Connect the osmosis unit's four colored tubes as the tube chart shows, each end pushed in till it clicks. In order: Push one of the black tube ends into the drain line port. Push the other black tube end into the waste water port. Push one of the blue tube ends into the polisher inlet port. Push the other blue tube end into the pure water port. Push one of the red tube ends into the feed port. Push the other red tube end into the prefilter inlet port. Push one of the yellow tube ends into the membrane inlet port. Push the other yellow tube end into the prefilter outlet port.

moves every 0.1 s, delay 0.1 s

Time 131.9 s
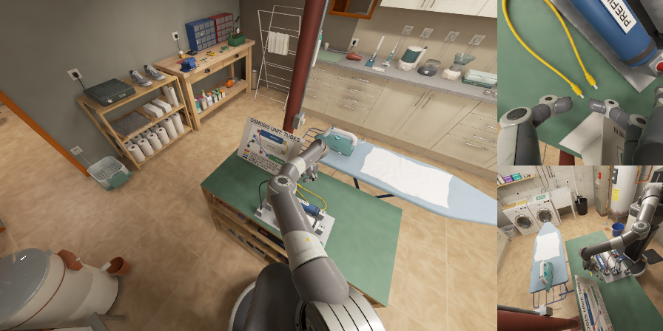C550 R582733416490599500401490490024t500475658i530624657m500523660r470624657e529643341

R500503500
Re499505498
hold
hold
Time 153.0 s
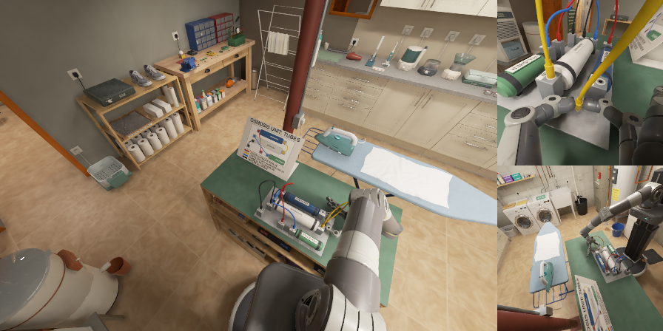C550 R606738353412538528528496596010t500481658i530625657m500514661r470624657e601639326

Rt500515492i500492506m500476485r500492506
Ri500492506r500492506
Ri500492506r500492506
Ri500492505r500492505
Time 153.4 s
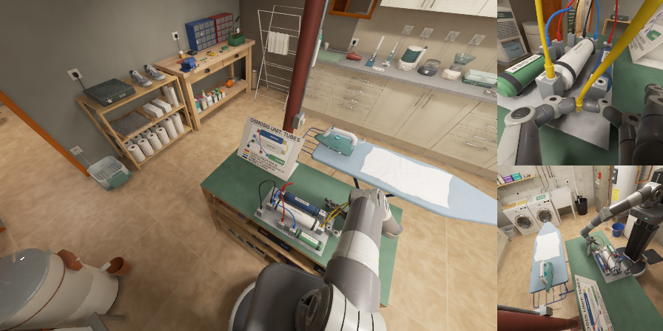C550 R606738353412538528528496596007t500482657i530614665m500512659r470615665e601639326

Ri500492505r500492505
R500498500i500496503r500492505
R501491500i500494503r500492505
R502483499500499500500
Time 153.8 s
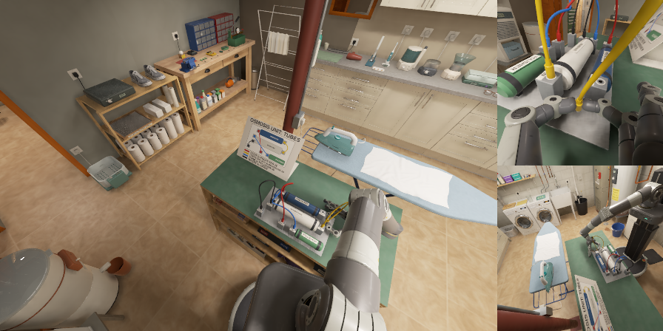C550 R606738353412538528528496596006t500482657i530606671m500512659r470605671e601639326

R502474499500497500500i500501499r500497502
R502468501499496499500
R499468507499499498500
R496472511499502496500r500501499
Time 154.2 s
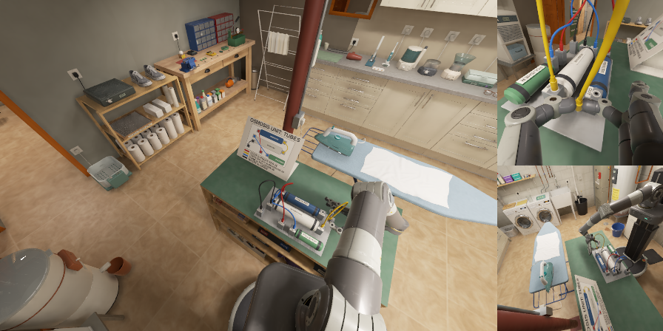C550 R607727353411539525525496597006t500482657i530601675m500512659r470600675e600629329

R494480513498506495500
R493487514498509495500
R493492513498510496500r500499500
R493495513498510496500r500497501
